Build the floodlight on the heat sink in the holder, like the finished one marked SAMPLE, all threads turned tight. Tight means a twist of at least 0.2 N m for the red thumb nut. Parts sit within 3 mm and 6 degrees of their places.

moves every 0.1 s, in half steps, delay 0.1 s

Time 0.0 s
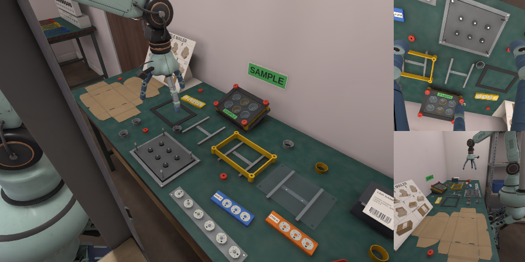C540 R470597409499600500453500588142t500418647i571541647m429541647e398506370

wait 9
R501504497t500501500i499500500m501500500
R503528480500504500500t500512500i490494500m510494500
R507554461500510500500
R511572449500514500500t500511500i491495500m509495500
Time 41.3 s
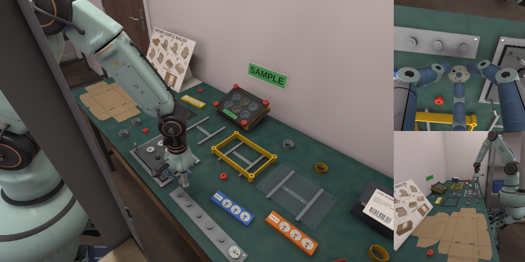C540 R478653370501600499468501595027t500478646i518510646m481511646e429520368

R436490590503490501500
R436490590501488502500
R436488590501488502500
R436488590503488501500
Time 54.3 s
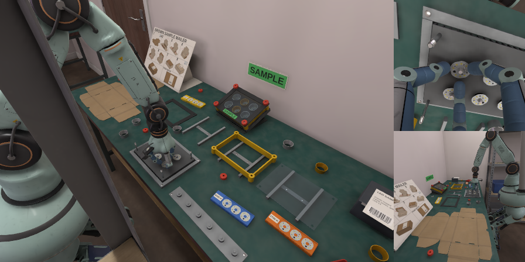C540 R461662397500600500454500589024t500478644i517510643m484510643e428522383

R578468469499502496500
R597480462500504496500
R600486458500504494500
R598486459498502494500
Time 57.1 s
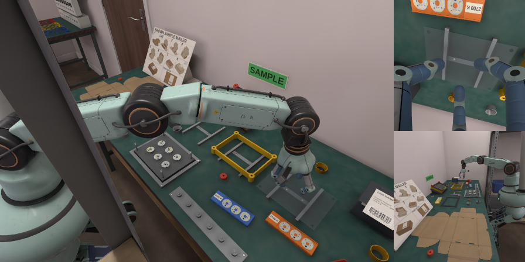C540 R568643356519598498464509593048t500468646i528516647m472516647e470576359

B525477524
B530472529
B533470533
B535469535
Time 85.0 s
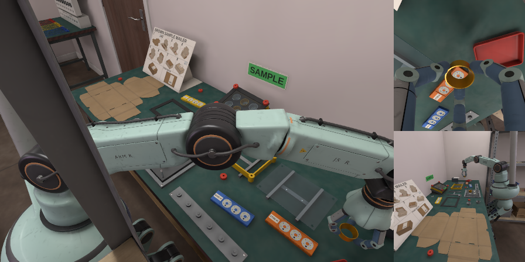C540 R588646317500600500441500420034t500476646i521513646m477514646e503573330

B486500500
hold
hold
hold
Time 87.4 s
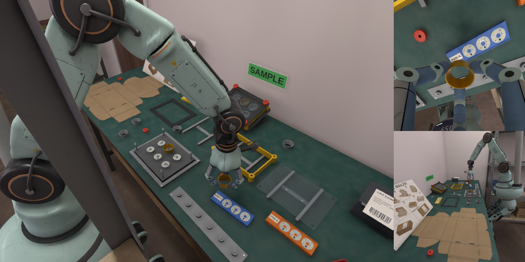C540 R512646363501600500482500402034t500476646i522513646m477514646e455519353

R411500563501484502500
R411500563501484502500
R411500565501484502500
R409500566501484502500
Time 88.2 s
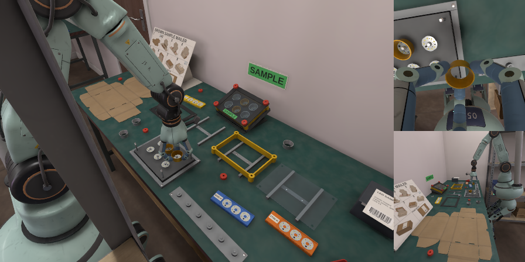C540 R472646391501600500507500400034t500476646i522513646m477514646e435511360

R415502564501484504500
R433512549501488502500
R455520534501492502500
R479516518
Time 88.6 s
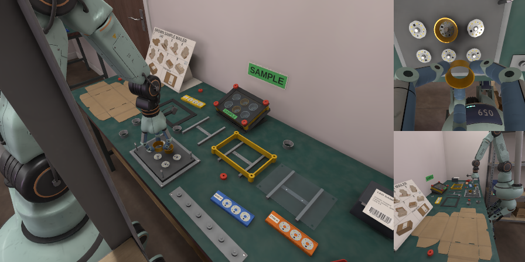C540 R455647404501600499518499402034t500476646i522513646m477514646e431511364

hold
hold
hold
hold
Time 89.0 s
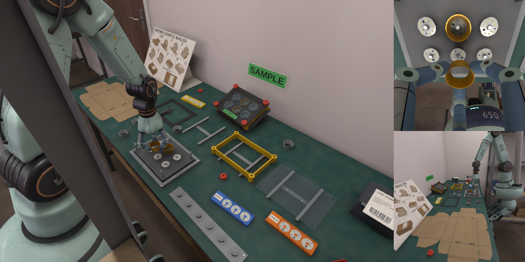C540 R452649406500600500520500402034t500476646i522513646m477514646e431512367

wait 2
Ri489494496m511493495
hold
R503500501
hold
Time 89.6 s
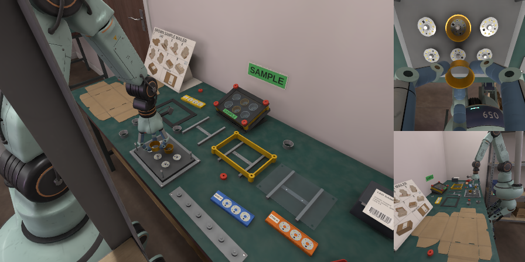C540 R452649406500600500520500402034t500476646i522513646m477514646e432512367

R500500500
R498512501t500505498i492496497m507495497
R498534505
R498548507
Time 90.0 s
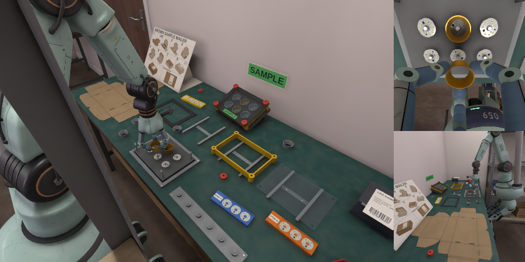C540 R452650406500600500520500402034t500476646i522513646m477514646e432513368

R498546505
R498538501
R500526500
R500518500
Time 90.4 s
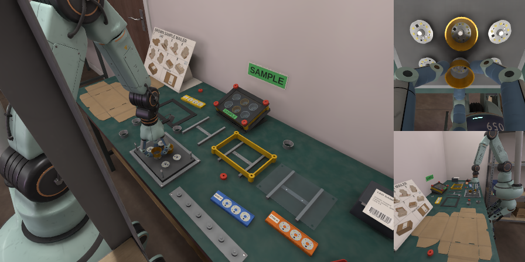C540 R452660407500600499520499402035t500476646i522513646m477513646e437518376

R500514500
R500510500
R500504500
Rt500503499i496498499m504498499
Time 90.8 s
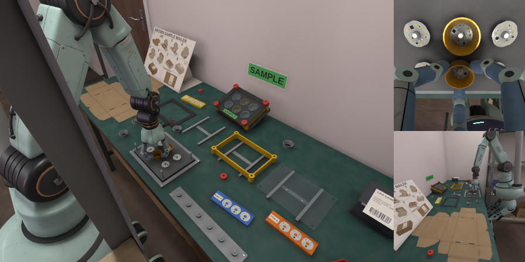C540 R452663407500600500520500402035t500476646i522513646m477513646e438520378

Rt500499500i500500501m500500501
Rt500498500i502501500m498501500
Rt500496500i504502500m496502500
Rt500493500i506503499m495503499
Rm495503500
Ri503502500m498501500
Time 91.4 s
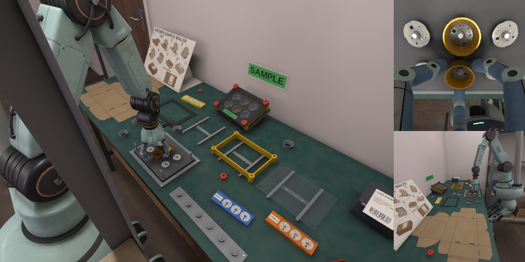C540 R452663407500600500520500402045t500470647i526515646m473516646e438520378

hold
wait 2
R500480500
R501460502500498500500
R505456513500492500500
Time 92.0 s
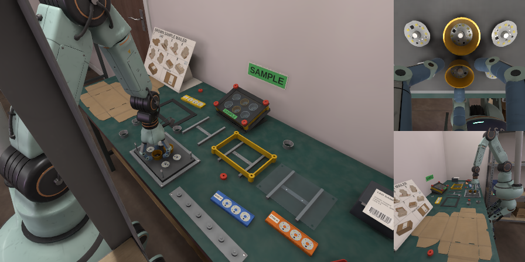C540 R452660407500600500520500402049t500467647i528516647m472517646e436517375

R508464527500486500500
R512478538500476500500
R515488546500468500500
R517490551500466500500
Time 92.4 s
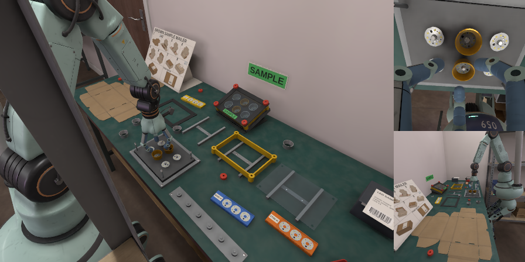C540 R454654413500600500534500406049t500467647i528516647m472516646e435517374

R518490553500466500500
R518490553500466500500
R518490553500466500500
R518490553500466500500
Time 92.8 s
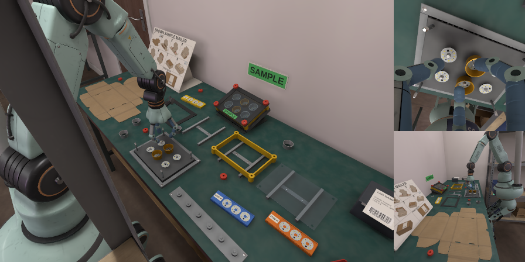C540 R457652424500600500554500416049t500467647i528516647m472516646e436519378

R518490553502466499500
R518492553502466499500
R517492551500466500500
R516492549500466500500
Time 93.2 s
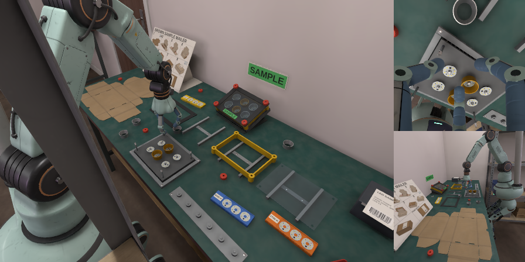C540 R461650435500600500574500433049t500467647i528516647m472516646e437522383

R516492548500466500500
R513496540502466499500
R510504533502468499500
R511520536500474500500
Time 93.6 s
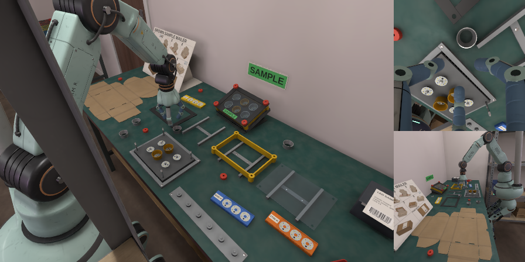C540 R464648446500600500589500455049t500467647i528516647m472516646e439527388

R514534542500482500500
R509548531502490499500
R506550515
R503532503
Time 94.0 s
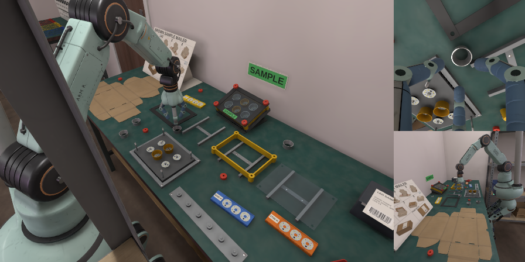C540 R467655453500600500595500469049t500467647i528516647m472516646e441534395

hold
hold
R498500501
R500504500
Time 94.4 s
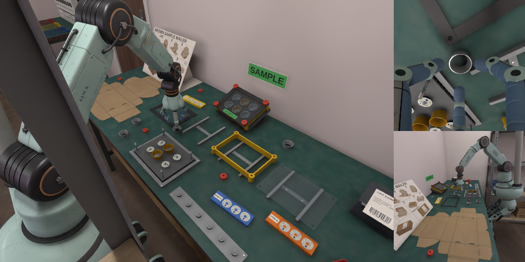C540 R467659454500600500595500469049t500467647i528516647m472516646e442536396

R502518499
R501534497
R501538497
R501534497
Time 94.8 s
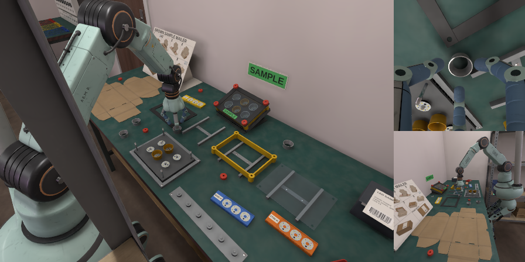C540 R467663453500600500595500468049t500467647i528516647m472516646e443538398

R500526500
R500518500
hold
hold
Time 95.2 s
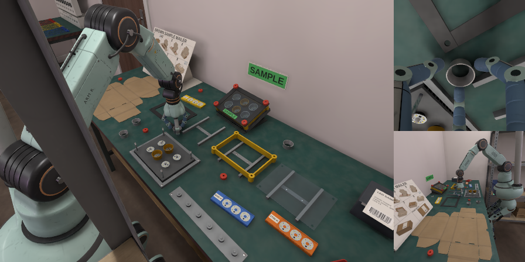C540 R467669453500600500595500468049t500467647i528516647m472516646e444542400

R500500500
Rt500505500i496497500m503498500
hold
Rt500505500i496497500m503498500
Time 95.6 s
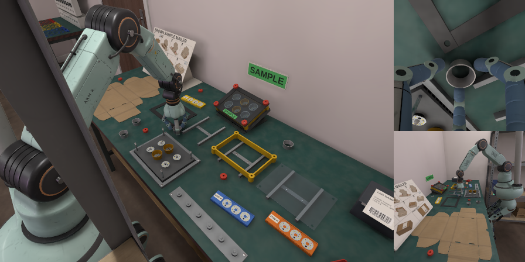C540 R467670453500600500595500468046t500470647i527515647m473516646e445542400

Rt500505500i496498500m503498500
Rt500505500i496498500m503498500
Rt500505500i496498500m503498500
Rt500501499i498499499m501499499
Rt500504498i494496497m506497498
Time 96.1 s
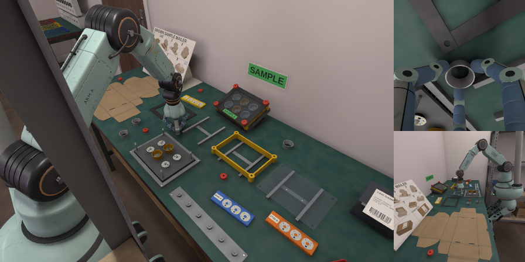C540 R467669453500600500595500468037t500475647i523513647m475514647e445542400

Rt500507496i490494495m510494496
Rt500509497i489493495m511494496
Ri490494496
hold
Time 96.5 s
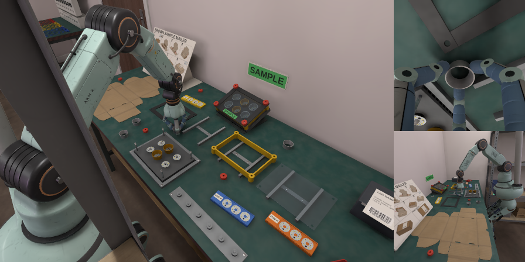C540 R467670453500600500595500468035t500476646i522513646m476513646e445542400

hold
R499470498
R499440492
R496432467500492500500
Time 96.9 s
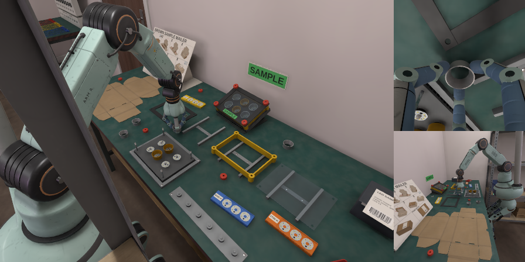C540 R467665453500600501595500468035t500476646i522513646m476514646e444540399

R493438441498484501500
R491454418498480501500
R491468401498476501500
R489476395498474501500
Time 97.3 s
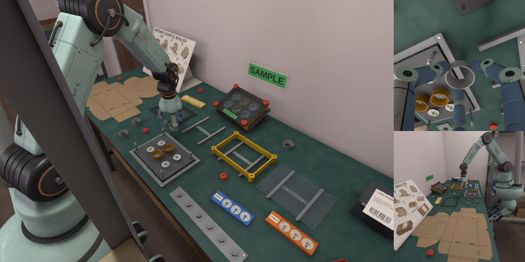C540 R466653438500600501598500480035t500476646i522513646m476514646e441528388

R488476393498474501500
R487476392498474501500
R488476393497474499500
R489478397497472499500
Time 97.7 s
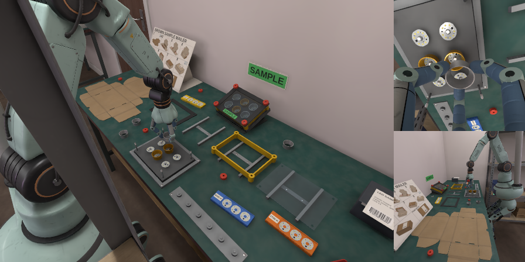C540 R463648415500600501600500500035t500476646i522513646m476514646e437517373

R491484407498472501500
R494508432498482501500
R497530458
R497526482
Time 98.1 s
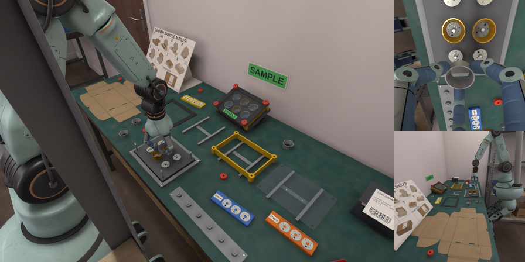C540 R461647397500600501599500516035t500476646i522513646m476514646e432511361

R500510496
hold
hold
R496524501
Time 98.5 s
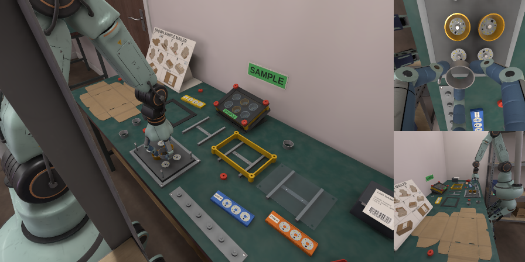C540 R461650396500600500599500516035t500476646i522513646m476514646e434512363

R494546500
R496548501
R498540501
R500530500
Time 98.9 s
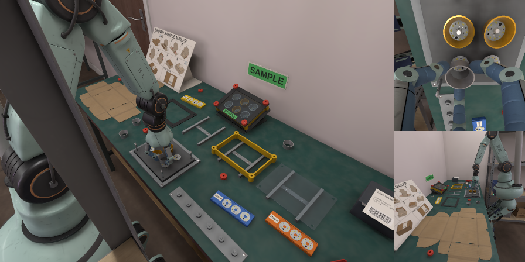C540 R460658396500600500599500516035t500476646i522513646m476514646e438515368

R500520500
R500516500
R500514500
R500508500
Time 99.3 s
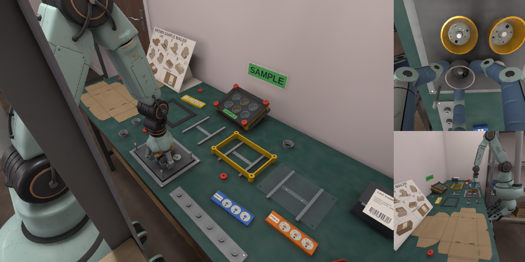C540 R460663396500600500599500516035t500476646i522513646m476514646e442519372

Rt500506498i493496498m508496497
Rt500502499i498499499m503499499
Rt500499500i501500500m499501500
Rt500497500i503501500m497501500
Rt500495500i504502500m495502500
Rt500493500i505503500m495503500
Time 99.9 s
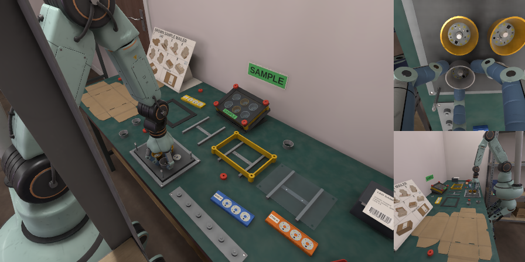C540 R460663396500600500599500516038t500474646i523513646m475515646e442519373

Rm498501500
hold
hold
hold
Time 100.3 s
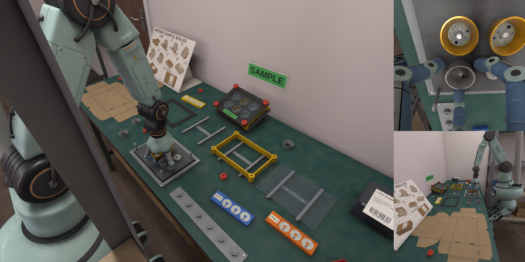C540 R460664396500600500599500516049t500467646i528516646m471516646e442519373

R500478500
R498454501
R490432508
R478424521500498500500
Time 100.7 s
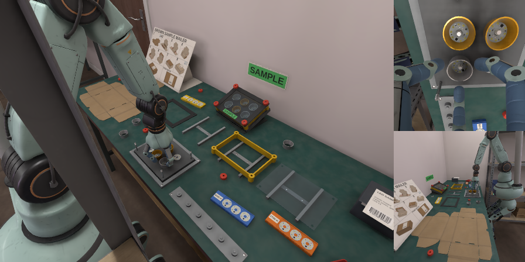C540 R460657396500600500599500516049t500467646i528516646m471516646e439516369

R456446542500494500500
R435478561498492501500
R426502570499492503500
R424512571501492502500
